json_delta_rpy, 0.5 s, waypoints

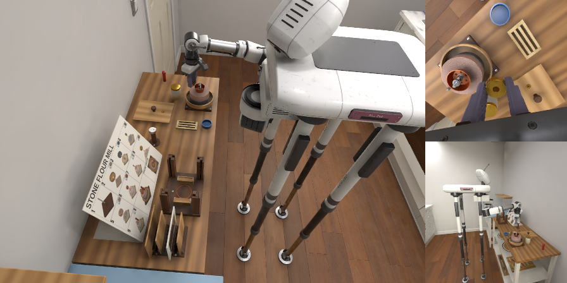R 526 -329 211, 0 1 -100, 43 90 1, 28. Base. Camera 387 745 1073, 1 -63 -77, -100 -8 5

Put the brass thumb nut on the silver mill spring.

{"arm": {"position": {"x": -19.2, "y": -97.4, "z": -30.4}, "rotation": {"roll": -0.3, "pitch": -0.1, "yaw": -3.4}, "grip": 0.00}, "base": {"forward": -0.1, "left": -0.3, "turn_left": 0.0}}
